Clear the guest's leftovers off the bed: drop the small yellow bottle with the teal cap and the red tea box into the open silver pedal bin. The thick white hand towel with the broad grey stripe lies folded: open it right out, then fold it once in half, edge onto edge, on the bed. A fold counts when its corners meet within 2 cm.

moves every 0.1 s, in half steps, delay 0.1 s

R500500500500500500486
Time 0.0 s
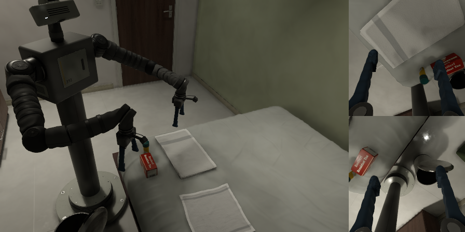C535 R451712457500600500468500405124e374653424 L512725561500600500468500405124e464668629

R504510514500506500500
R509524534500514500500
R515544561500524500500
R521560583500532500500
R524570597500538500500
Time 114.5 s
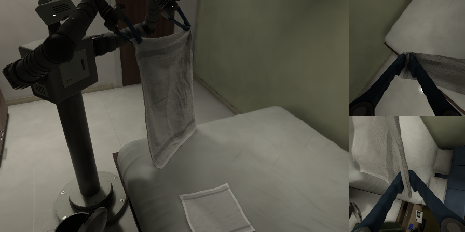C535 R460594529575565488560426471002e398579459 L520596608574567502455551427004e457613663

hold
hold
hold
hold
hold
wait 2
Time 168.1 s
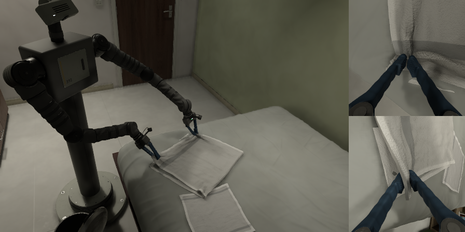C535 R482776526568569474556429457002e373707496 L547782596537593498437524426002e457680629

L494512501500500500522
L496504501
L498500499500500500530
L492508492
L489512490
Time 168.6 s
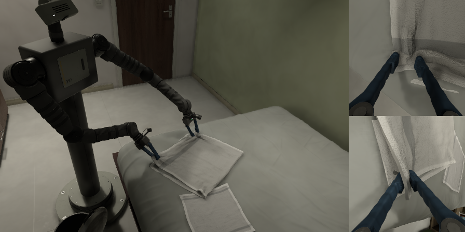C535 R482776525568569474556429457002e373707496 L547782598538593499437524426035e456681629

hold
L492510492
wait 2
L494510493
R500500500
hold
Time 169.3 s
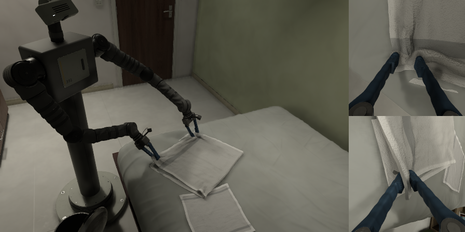C535 R482776525568569474556429457002e373707496 L546782597537593498437524426035e456681630

hold
L495496495
L495484495
L496470499
L499460504
L499458504
R500500500 L499460504
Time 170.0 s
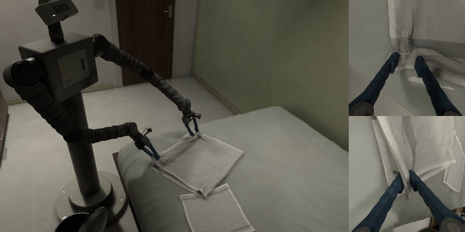C535 R482776525567569474556429457002e373707496 L546779597537593498437524426036e456679633

L500470502
hold
hold
L500498500
hold
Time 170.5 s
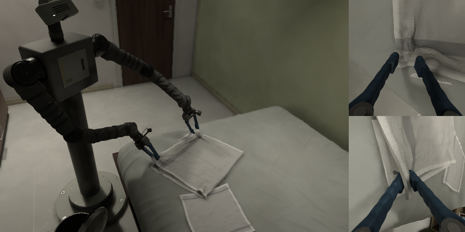C535 R482776525567569474556429457002e373707496 L546773597537593498437524426036e456677637

hold
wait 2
L510502491500500498464
L519504483
L527506475499500496500
L528510473499500496500
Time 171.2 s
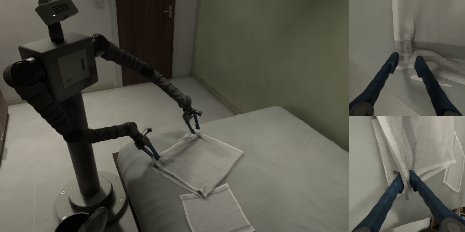C535 R482776525567569474556429457002e373707496 L547774596538593498437524426036e456678635

L527516475499500494500
L524524478
R497502497 L517534486
R494506491 L511540493
R491508488 L502540501
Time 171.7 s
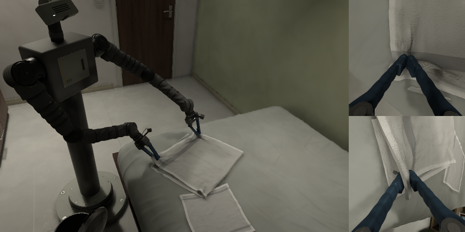C535 R482777525567569474556429457002e372707496 L552779592540592497438525426000e458680624

R489508486 L495536512
R489508488 L487526524
R489508488 L483514531
L481506540500500502500
L479502540
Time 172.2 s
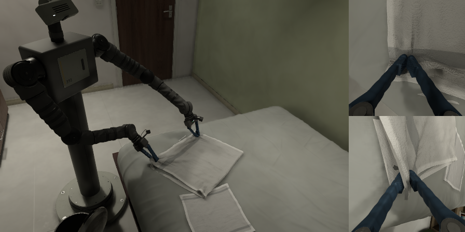C535 R480778523567569474556429457002e371708494 L550783595540591497438525426000e457682623

L477502542
L477500542500500502500
L476500545
L478500544501500504500
L476500545
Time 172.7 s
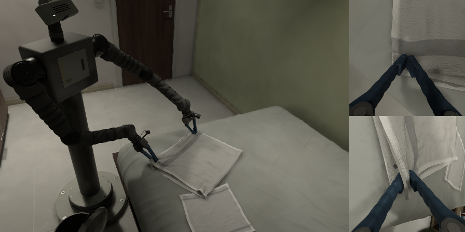C535 R480778522567569475556429457002e370708493 L546784603539592498438525426000e455681632

L477498542
L478490538
L483478531500500502500
L490460519e499470546
L495446512
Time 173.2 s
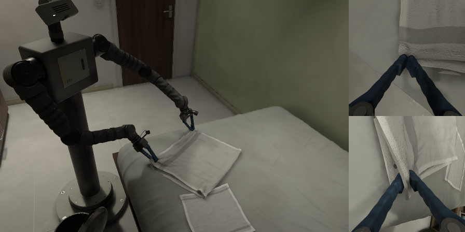C535 R480778522567569474556429457002e370708493 L542782611538593498437524426000e452680641

L499436504
L498436500
L500452500
hold
hold
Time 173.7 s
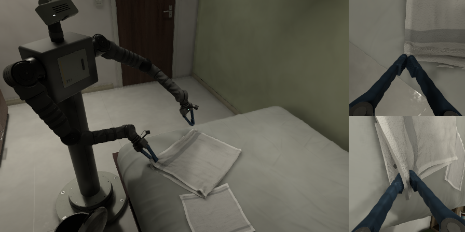C535 R480778522567569474556429457002e370708493 L542771612537593498437524426000e452673649

hold
hold
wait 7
Re510494491
Re519490483
Re524486478
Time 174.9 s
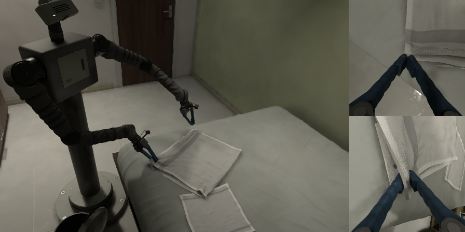C535 R480778522567569474556429457002e371708493 L542770612537593498437524426000e452672650

R503504495495500495500
R504508493491500488500
R508512490486500483500
R508514490485500479500
R508516490484500477500
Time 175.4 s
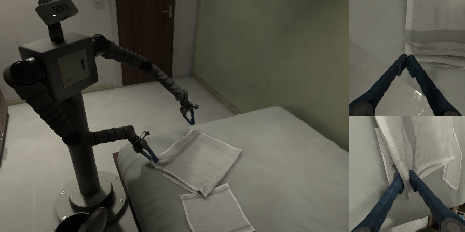C535 R480779521571565472553425459002e373706491 L542770612537593498437524426000e452672650

R507516488484500477512
R506510492488500482500
R503502495491500490500
R501496498
R500492498
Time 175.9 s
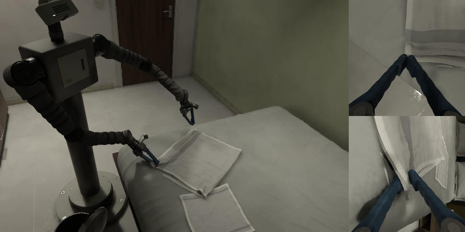C535 R482782519578552466542416467014e374706496 L542770612537593498437524426000e452672650

R500492500
R500494500
R500496500
R500498498
R493500489
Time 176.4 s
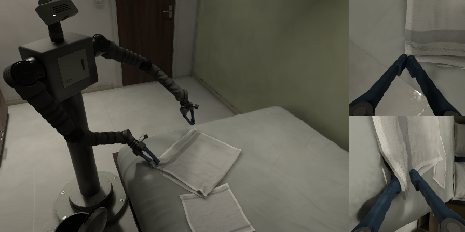C535 R482780519578552466542415467014e373706496 L542770612537593498437524426000e452672650

R485500479
R479500470
R475500465
R475500465
R475500465
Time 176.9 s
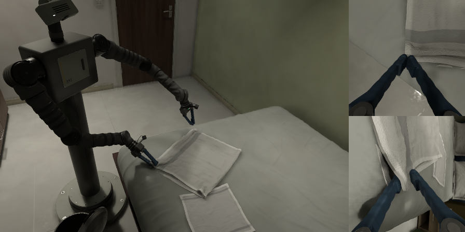C535 R479780515578552466542415467014e370708491 L542770612537593498437524426000e452672650

R475500465
R475498465
R474488469503500503500
R472474476506500507500
R470458485509500512500
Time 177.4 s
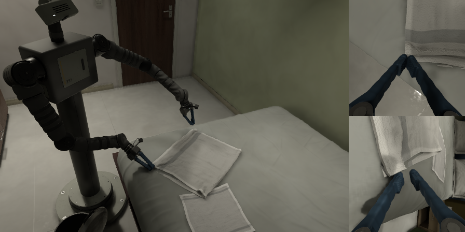C535 R474780508578552466542415467014e365709484 L542770612537593498437524426000e452672650

R470444493512500516500e471498447
R469436499512500518500e474496451
R471434501512500518500
R478450501510500514500
R488470501
